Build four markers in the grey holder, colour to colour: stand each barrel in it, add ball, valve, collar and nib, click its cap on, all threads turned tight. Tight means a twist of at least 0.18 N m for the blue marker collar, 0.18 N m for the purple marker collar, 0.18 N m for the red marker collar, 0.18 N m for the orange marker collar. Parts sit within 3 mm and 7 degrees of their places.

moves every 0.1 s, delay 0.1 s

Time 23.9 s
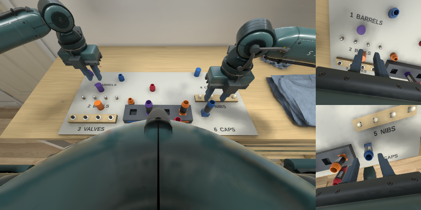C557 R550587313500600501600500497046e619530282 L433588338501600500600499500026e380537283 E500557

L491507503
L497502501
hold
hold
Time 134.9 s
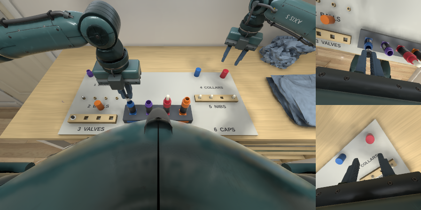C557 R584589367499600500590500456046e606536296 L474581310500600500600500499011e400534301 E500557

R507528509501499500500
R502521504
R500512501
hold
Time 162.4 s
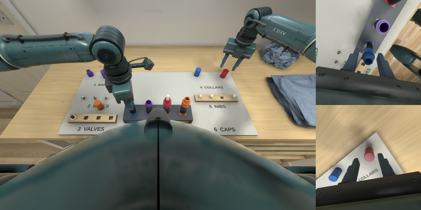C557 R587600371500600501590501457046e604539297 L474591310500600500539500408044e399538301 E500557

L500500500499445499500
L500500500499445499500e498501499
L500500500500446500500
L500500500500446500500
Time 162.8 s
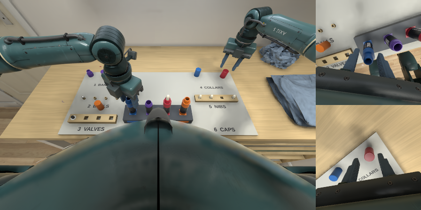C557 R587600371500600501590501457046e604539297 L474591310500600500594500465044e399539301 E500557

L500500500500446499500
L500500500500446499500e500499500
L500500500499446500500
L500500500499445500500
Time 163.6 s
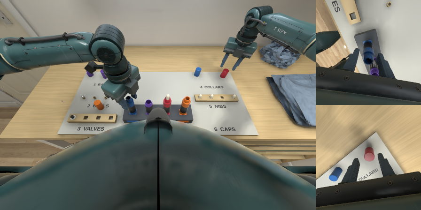C557 R587600371500600501590501457046e604539297 L474590310500600500533500594038e400540301 E500557

L500500500500484500462
hold
hold
hold
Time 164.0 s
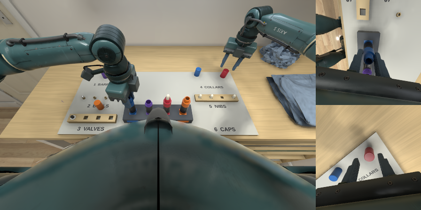C557 R587600371500600501590501457046e604539297 L474590310500600500519500598028e400541301 E500557

R500506499 L500500500500521500500e500495500
R500513498 L500500500500543500500
R501520498 L500500500500551500500
R501523499 L500500500500551500500
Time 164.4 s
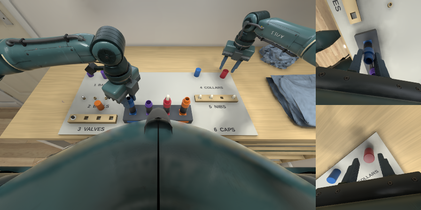C557 R587605370499600501590501457046e604541297 L474591310500600500564500577028e399540301 E500557

R500519500 L500500500501552501500
R500513500500500500460 L500500500501552501500
R500506500500500500460 L500500500501552500500e500495500
R500502500500500500460 L500500501500552500500
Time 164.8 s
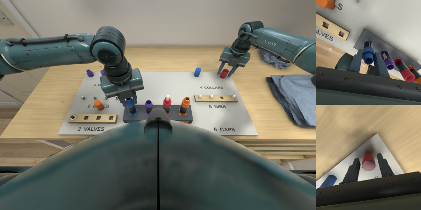C557 R587611370499600501590501457034e603544297 L474591310500600500599500512028e399539301 E500557

R500500500500500500466 L500500501500552500500
L500500500501552501500
L500500500501551501500
L500500500501552501500
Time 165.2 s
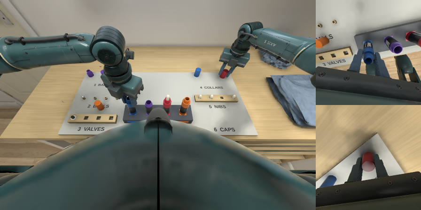C557 R587611370499600501590501457028e603544297 L474591310500600500580500440028e399539301 E500557

L500500501500552500500e499496500
L500500501501551500500
L500500500501547500500
L500500500501541501500
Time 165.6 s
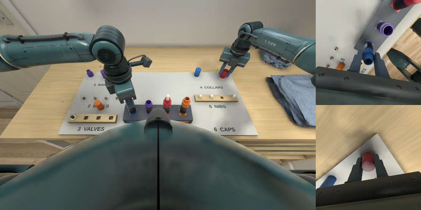C557 R587611370499600501590501457028e603544297 L474591310501600500519500402028e399538301 E500557

L500500500500528501500
L500500500500515500500
L500500500501506500500
hold
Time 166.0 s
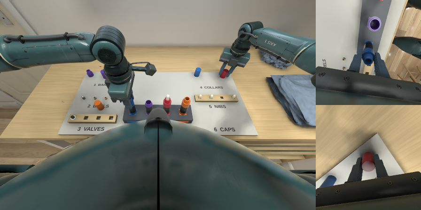C557 R587611370499600501590501457028e603544297 L474591310500600500492500400028e399538301 E500557

L500500500500501500500
hold
hold
L500500500500512500500
L500500500500524500500
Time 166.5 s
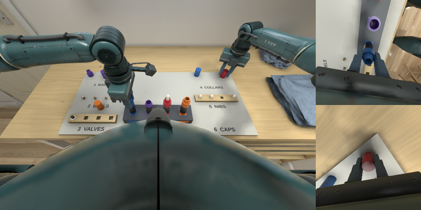C557 R587611370499600501590501457028e603544297 L474591310500600500486500401028e399538301 E500557

L500500500500529500500e499495500
L500500500501527500500
L500500501501518501500
hold
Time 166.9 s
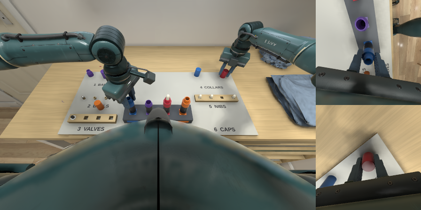C557 R587611370499600501590501457028e603544297 L474591310500600500452500412029e399536301 E500557

hold
L500500500
L500500500500501499518
hold
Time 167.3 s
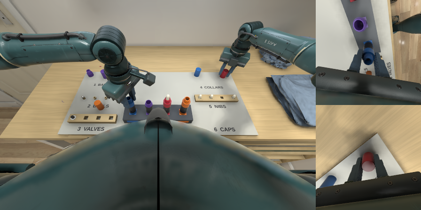C557 R587611370499600501590501457028e603544297 L474591310500600500451500413034e399536301 E500557

hold
hold
R500499500
R498491499
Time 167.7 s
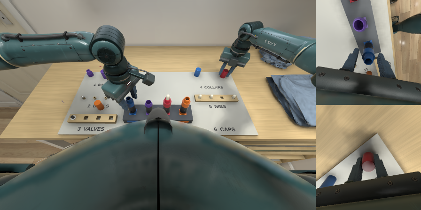C557 R587611370499600501590501457028e603544297 L474591310500600500451500413046e399536301 E500557

R494481496500499500500 L500499500500499500500
R483474487500497500500 L500498500500495500500
R472472479500495500500 L500498500500488500500
R465474473500494500500 L500498500500471500500
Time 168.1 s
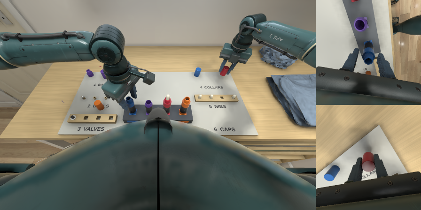C557 R580601365500600501592501461028e607539295 L474590310500600500458500409046e399536301 E500557

R461478470499494500500 L500498500500454500500
R459480469499494500500 L500498500500446500500
R459481469499494500500 L500498500500444500500
R459480470500494500500 L500498500499444500500e499499500
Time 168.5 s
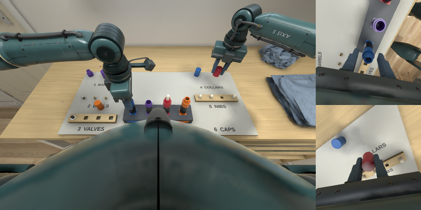C557 R563592352500600501595500469028e610536293 L474589310500600500530500405046e399537301 E500557

R459480470500493501500 L500497500499448499500
R459481469499493501500 L499488500500467500500
R460481469499494500500 L499477500500488500500
R460480470500494500500 L497462501500497500500
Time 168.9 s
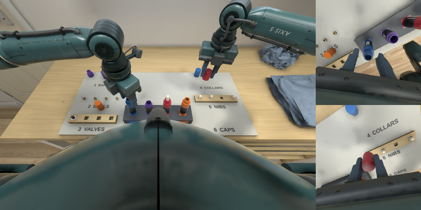C557 R546584339500600501598500479028e607534295 L474585310500600500572500431046e399535301 E500557

R460480470500494500500 L492456503500497500500
R459480469499493500500 L478469508500493500500
R459481470499493500500e478487515 L465491512500488500480
R459481470500494500500 L456512515500485500500e467506472
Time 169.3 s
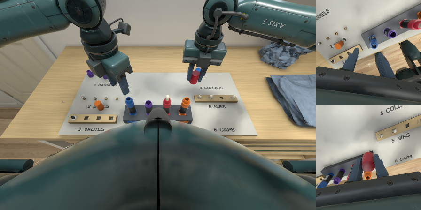C557 R528576326500600501599500488028e599529301 L465572313500600500580500439041e393530296 E500557

R460481470500494501500 L454524517500484500500e467510469
R461483470499494501500 L454528517500484500500e471511469
R464488473499494500500 L454529517500484500500e476512470
R474499481500496500500 L454529517500484500500e480511472
